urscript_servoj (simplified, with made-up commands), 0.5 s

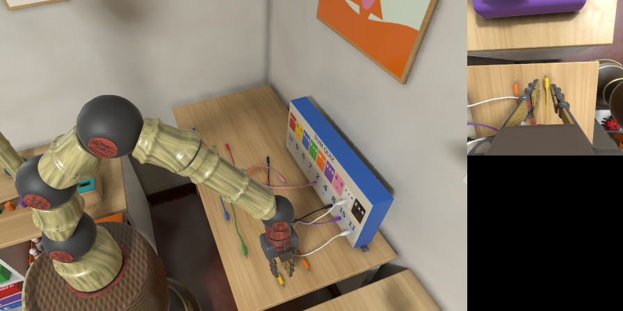R joints 28 12 29 98 -7 36 77, 511 -280 75, 4 -10 -99, -98 16 -6, 24. Torso joints 72. Camera 242 -584 989, 29 62 -72, 88 -48 -6
servoj([0.4931, 0.2175, 0.5123, 1.7042, -0.1196, 0.6214, 1.3401])
rq_move(209)
set_torso([0.072])

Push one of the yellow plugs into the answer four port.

servoj([0.4965, 0.2207, 0.5163, 1.7053, -0.1201, 0.6149, 1.3370])
